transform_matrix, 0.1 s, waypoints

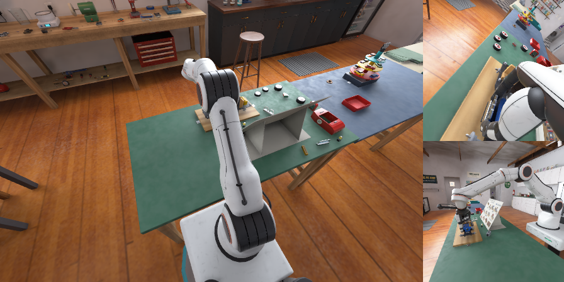R 746 -214 77, 0 0 -100, -1 -100 0, 29, tips 21 32 176, 21 101 178, 9 64 89, -14 61 79, -31 59 72. Base. Camera 11 126 733, 56 -24 -79, -39 -92 0
matrix: 1.000 -0.014 -0.003 0.746 -0.014 -1.000 -0.004 -0.214 -0.003 0.004 -1.000 0.077; gripper: 0.029; thumb: 0.021 0.032 0.176; index: 0.021 0.101 0.178; middle: 0.009 0.064 0.089; ring: -0.014 0.061 0.079; little: -0.031 0.059 0.072
base: 0.000 0.000 0.000

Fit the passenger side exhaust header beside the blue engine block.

matrix: 1.000 -0.017 -0.002 0.746 -0.017 -1.000 -0.008 -0.213 -0.002 0.008 -1.000 0.077; gripper: 0.036; thumb: 0.021 0.025 0.177; index: 0.021 0.108 0.178; middle: 0.009 0.063 0.092; ring: -0.014 0.060 0.081; little: -0.030 0.058 0.074
